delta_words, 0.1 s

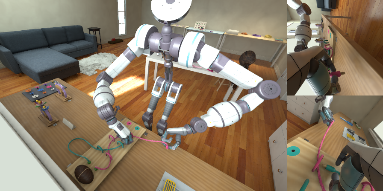R -90 774 535, 0 100 0, 82 0 -58, 14, tips 24 34 133, 26 82 135, 9 54 93. L 186 756 485, -46 57 -68, 83 1 -56, 3, tips 24 -40 133, 27 -72 136, 9 -55 82. Base. Camera 813, 3 59 81, 100 -5 0

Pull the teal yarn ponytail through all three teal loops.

R right 1 down 2 ccw 1 open 1t500500500i500500500m500500500 L right 0 close 3t501496498i500503499m500500500 B500500500
